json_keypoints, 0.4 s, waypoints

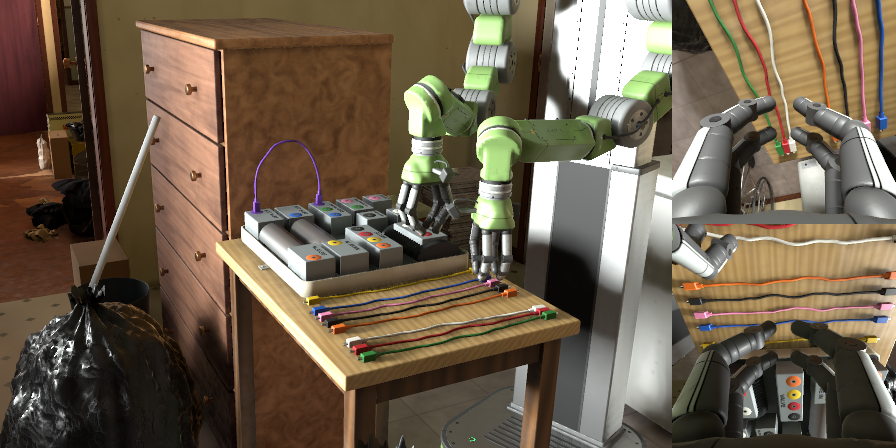R 478 -62 167, 0 2 -100, 93 -36 0, 14, tips 19 -15 147, 18 15 147, -18 14 147, -18 -15 146. L 455 81 104, 1 0 -100, -64 -77 0, 17, tips 19 16 146, 18 -16 147, -18 -16 146, -18 16 147. Base. Camera 1609 809 636, -67 -67 -31, -70 71 0
{"right": {"points": [477.4, -63.6, 286.5, 461.9, -55.6, 166.6, 493.5, -67.7, 166.4], "thumb": [18.7, -14.8, 146.6], "index": [18.4, 15.0, 146.6], "middle": [-18.4, 14.5, 146.7], "ring": [-18.4, -14.8, 146.4]}, "left": {"points": [453.7, 80.8, 224.0, 442.8, 66.5, 104.0, 466.5, 94.6, 104.1], "thumb": [18.7, 16.4, 146.2], "index": [18.4, -16.3, 146.6], "middle": [-18.4, -15.6, 146.2], "ring": [-18.4, 15.6, 146.7]}, "base": [0.0, 0.0, 0.000]}

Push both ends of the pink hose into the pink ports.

{"right": {"points": [534.9, -139.1, 283.9, 517.7, -131.8, 164.1, 551.6, -133.1, 164.0], "index": [18.4, 15.4, 147.0], "middle": [-18.4, 14.8, 146.8], "ring": [-18.4, -15.1, 146.5]}, "left": {"points": [362.2, -5.9, 190.5, 314.2, -6.4, 79.0, 327.7, 27.5, 79.0], "thumb": [18.8, 16.7, 146.5], "index": [18.4, -16.8, 146.0], "middle": [-18.4, -15.9, 146.3], "ring": [-18.4, 16.3, 146.6]}, "base": [0.0, -0.2, 0.000]}
